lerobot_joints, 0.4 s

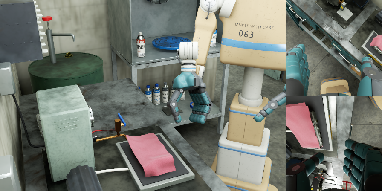R joints 23 6 113 13 -109 -120, 555 -185 188, 40 14 -91, -65 74 -17, 59, tips 0 -44 180, 43 41 184, 14 41 184, -14 41 184, -43 41 184. L joints 27 10 114 20 -104 108, 594 177 248, 53 -21 -82, -6 -98 21, 156, tips 0 97 180, 43 -93 183, 14 -93 183, -14 -93 183, -43 -93 183. Torso joints 677. Camera 1656 127 837, -82 -38 -44, -41 91 -2
{"right_j1.pos": 22.7, "right_j2.pos": 6.0, "right_j3.pos": 112.7, "right_j4.pos": 13.4, "right_j5.pos": -109.0, "right_j6.pos": -120.0, "right_grip.pos": 38, "right_thumb_x.pos": 0.0, "right_thumb_y.pos": -43.6, "right_thumb_z.pos": 179.9, "right_index_x.pos": 42.7, "right_index_y.pos": 40.9, "right_index_z.pos": 183.6, "right_middle_x.pos": 14.2, "right_middle_y.pos": 40.9, "right_middle_z.pos": 183.6, "right_ring_x.pos": -14.2, "right_ring_y.pos": 40.9, "right_ring_z.pos": 183.6, "right_little_x.pos": -42.7, "right_little_y.pos": 40.9, "right_little_z.pos": 183.6, "left_j1.pos": 26.8, "left_j2.pos": 10.2, "left_j3.pos": 114.0, "left_j4.pos": 19.9, "left_j5.pos": -103.7, "left_j6.pos": 107.6, "left_grip.pos": 100, "left_thumb_x.pos": 0.0, "left_thumb_y.pos": 96.6, "left_thumb_z.pos": 180.2, "left_index_x.pos": 42.7, "left_index_y.pos": -93.4, "left_index_z.pos": 183.4, "left_middle_x.pos": 14.2, "left_middle_y.pos": -93.4, "left_middle_z.pos": 183.4, "left_ring_x.pos": -14.2, "left_ring_y.pos": -93.4, "left_ring_z.pos": 183.4, "left_little_x.pos": -42.7, "left_little_y.pos": -93.4, "left_little_z.pos": 183.4, "t1.pos": 676.9}

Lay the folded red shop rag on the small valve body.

{"right_j1.pos": 22.0, "right_j2.pos": 5.8, "right_j3.pos": 114.0, "right_j4.pos": 14.1, "right_j5.pos": -109.2, "right_j6.pos": -119.7, "right_grip.pos": 38, "right_thumb_x.pos": 0.0, "right_thumb_y.pos": -44.3, "right_thumb_z.pos": 180.0, "right_index_x.pos": 42.7, "right_index_y.pos": 41.2, "right_index_z.pos": 183.6, "right_middle_x.pos": 14.2, "right_middle_y.pos": 41.2, "right_middle_z.pos": 183.6, "right_ring_x.pos": -14.2, "right_ring_y.pos": 41.2, "right_ring_z.pos": 183.6, "right_little_x.pos": -42.7, "right_little_y.pos": 41.2, "right_little_z.pos": 183.6, "left_j1.pos": 26.8, "left_j2.pos": 10.2, "left_j3.pos": 114.0, "left_j4.pos": 19.8, "left_j5.pos": -103.7, "left_j6.pos": 107.6, "left_grip.pos": 100, "left_thumb_x.pos": 0.0, "left_thumb_y.pos": 96.6, "left_thumb_z.pos": 180.2, "left_index_x.pos": 42.7, "left_index_y.pos": -93.4, "left_index_z.pos": 183.4, "left_middle_x.pos": 14.2, "left_middle_y.pos": -93.4, "left_middle_z.pos": 183.4, "left_ring_x.pos": -14.2, "left_ring_y.pos": -93.4, "left_ring_z.pos": 183.4, "left_little_x.pos": -42.7, "left_little_y.pos": -93.4, "left_little_z.pos": 183.4, "t1.pos": 676.9}
